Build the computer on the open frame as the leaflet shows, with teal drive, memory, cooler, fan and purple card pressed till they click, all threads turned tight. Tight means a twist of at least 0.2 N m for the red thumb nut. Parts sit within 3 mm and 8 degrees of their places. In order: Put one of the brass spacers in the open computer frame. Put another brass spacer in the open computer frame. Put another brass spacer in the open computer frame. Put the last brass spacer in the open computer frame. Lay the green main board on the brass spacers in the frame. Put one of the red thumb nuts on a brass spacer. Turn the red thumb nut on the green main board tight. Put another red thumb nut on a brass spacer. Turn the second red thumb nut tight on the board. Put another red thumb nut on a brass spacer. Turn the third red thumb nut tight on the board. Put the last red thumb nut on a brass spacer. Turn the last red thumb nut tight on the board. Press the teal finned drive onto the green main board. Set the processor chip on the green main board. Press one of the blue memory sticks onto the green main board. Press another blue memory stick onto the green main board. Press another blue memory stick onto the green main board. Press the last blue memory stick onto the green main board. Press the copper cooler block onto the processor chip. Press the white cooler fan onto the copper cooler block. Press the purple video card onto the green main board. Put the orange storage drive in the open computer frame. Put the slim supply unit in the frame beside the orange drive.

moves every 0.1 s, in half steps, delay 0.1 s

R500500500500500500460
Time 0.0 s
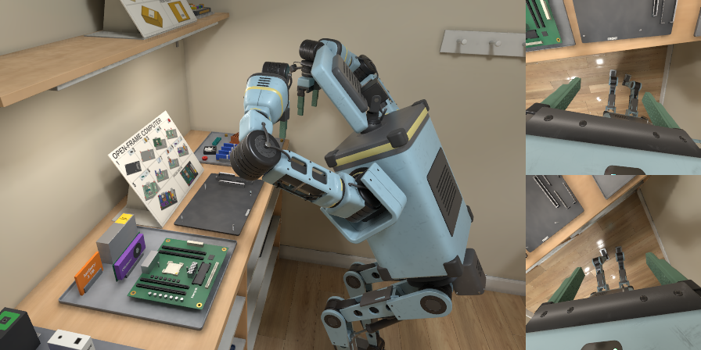C530 R544620584500600500553500585110e602591628 L511623516500600501552500585110e497598446

R499498511500502500460 L492500493
R496494528500506500460 L482500483500502500500
R491508552500512500460 L469518469500508500500
R485534576500520500460 L457546458500512500500
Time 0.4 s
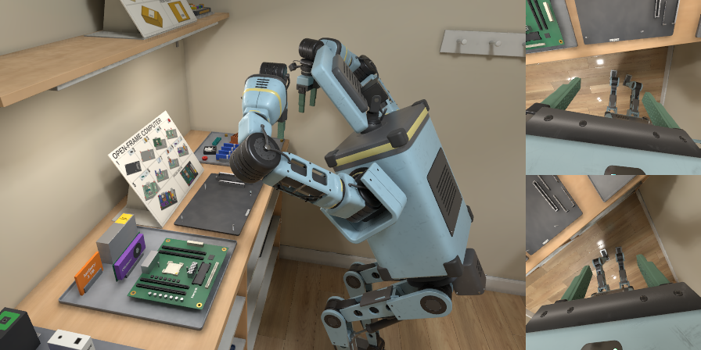C530 R543619588500600500556500583073e602592629 L508623513500600501553500585110e497599444

R481558590500526500469 L448572450500514500500e493556439
R481570595500532500500 L445584446500518500500e498562435
R483572596500536500500 L446586444498520499500e501564436
R482572598500540500500 L446588444498520499500e507564439
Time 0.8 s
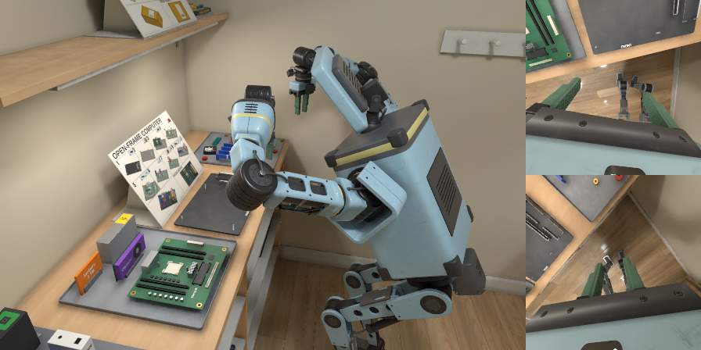C530 R539634610501600500574500567035e608602639 L495641501500600500565500576110e495614429

R482572598500542500500 L445588446500520500500e514556443
R482572598500542500500 L446588444500520500500
R482570598502544501500 L449586448499518502500
R482572598502544501500e506532515 L455586454499514502500
